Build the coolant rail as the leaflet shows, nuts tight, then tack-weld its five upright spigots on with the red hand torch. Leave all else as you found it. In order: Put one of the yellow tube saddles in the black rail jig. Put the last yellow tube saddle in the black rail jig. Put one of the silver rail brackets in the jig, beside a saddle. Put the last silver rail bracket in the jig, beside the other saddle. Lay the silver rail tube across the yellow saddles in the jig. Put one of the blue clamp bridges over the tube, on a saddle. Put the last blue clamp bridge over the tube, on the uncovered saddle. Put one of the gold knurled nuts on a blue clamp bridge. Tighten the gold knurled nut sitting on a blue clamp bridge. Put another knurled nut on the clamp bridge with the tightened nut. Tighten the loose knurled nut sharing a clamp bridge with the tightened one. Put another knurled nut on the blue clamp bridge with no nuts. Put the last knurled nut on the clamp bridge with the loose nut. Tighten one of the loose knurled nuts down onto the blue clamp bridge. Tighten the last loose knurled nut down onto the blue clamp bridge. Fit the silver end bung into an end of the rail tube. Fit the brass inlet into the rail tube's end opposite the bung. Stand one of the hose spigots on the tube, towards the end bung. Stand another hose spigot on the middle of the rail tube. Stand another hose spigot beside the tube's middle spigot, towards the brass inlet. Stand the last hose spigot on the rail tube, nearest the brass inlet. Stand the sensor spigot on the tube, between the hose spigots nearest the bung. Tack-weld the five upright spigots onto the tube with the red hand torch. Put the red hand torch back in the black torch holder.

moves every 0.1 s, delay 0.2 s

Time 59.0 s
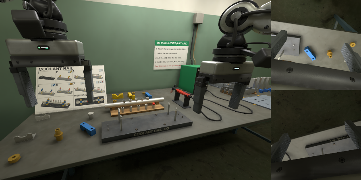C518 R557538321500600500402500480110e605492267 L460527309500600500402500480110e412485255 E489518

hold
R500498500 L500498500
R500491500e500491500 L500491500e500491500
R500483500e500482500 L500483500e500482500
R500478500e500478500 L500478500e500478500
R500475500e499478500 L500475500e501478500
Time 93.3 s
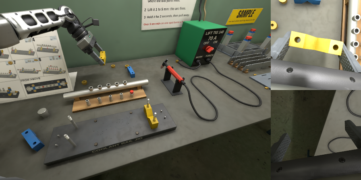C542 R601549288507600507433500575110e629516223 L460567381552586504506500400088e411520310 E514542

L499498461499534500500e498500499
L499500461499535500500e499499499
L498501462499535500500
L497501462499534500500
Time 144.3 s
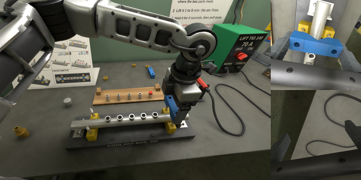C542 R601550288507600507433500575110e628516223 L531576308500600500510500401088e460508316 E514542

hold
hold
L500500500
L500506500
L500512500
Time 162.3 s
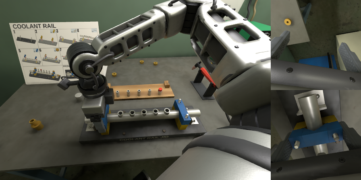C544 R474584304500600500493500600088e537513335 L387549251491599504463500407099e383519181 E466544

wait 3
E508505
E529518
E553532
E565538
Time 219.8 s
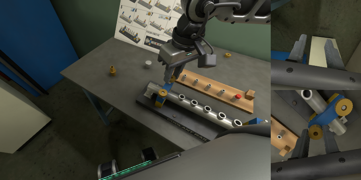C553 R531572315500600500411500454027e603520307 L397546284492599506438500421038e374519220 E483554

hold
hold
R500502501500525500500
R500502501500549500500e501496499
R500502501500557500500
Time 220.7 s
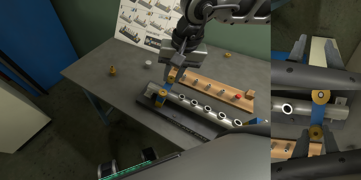C553 R531573315500600500405500533027e603519307 L397546284492599506438500421038e373519220 E483554

R500502501500559500500
R500502501500559500500
R499502501500559500500e499497500
R499502501500559500500
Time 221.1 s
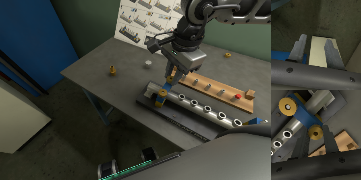C553 R531573315500600500465500594027e603518307 L397546284492599506438500421038e374519220 E483554

R499502501500558500500
R500502501500558500500
R500502501500559500500e500496499
R500502501500559499500
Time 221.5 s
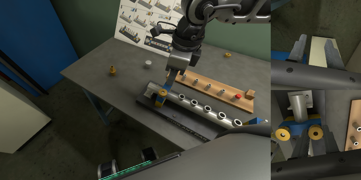C553 R531573315500600500551500586027e603517306 L397546284492599506438500421038e373519220 E483554

R500502502500559499500
R500502502500559500500
R500502502500558500500e498497500
R500502502500558499500
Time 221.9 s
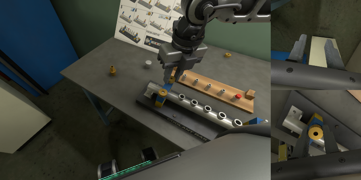C553 R531573315500600500599500514027e603516306 L397546284492599506438500421038e374519220 E483554

R500502502500559500500
R500502502500559500500e498497500
R500502502500555499500
R500502501500534500500
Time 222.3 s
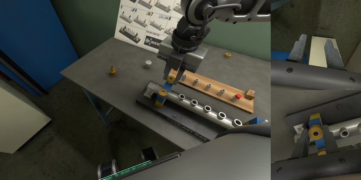C553 R531573315499600500574500432027e603515306 L397546284492599506438500421038e374519220 E483554

R501502501500512500500
hold
hold
R500500500500500500500
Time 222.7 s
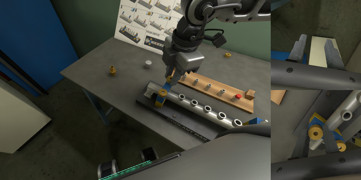C553 R531573315500600500530500405027e603514306 L397546284492599506438500421038e374519220 E483554

hold
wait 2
R500500500500500500510
R500500500500500500509
hold
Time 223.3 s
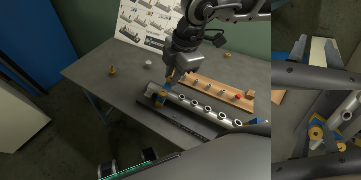C553 R531573315500600500530500405027e603514306 L397546284492599506438500421038e374519220 E483554

hold
R500500500500491500500
R501501501500470500500
R501502501500452500500
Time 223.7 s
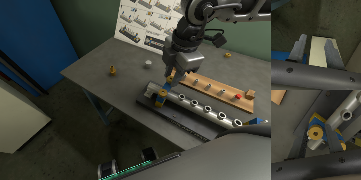C553 R531573315500600500532500405036e603514306 L397546284492599506438500421038e374519220 E483554

R500501500500445500500
R500499500500444500500e498501501
R500499500500444500500
R500500500500444500500
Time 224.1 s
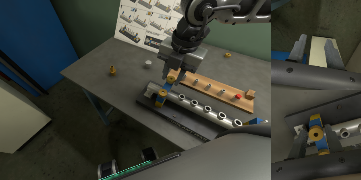C553 R531573315500600500586500450036e603516306 L397546284492599506438500421038e374519220 E483554

R500501500500444500500e500500500
R500500500500445500500
R500500500500445500500
R500500500500444501500
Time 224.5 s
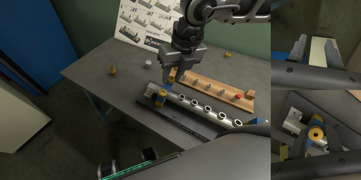C553 R531573315500600500595500533036e603516306 L397546284492599506438500421038e374518220 E483554

R500500501500444501500e501500499
R501500500500444500500
R500500500500444500500
R500500500500444500500
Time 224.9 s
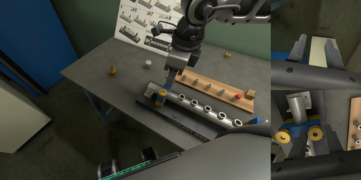C553 R531573315500600500537500593036e603517306 L397546284492599506438500421038e374519220 E483554

R500500500500444500500
R500500500500444500500e500500500
R500500500500445500500
R500500500500445500500
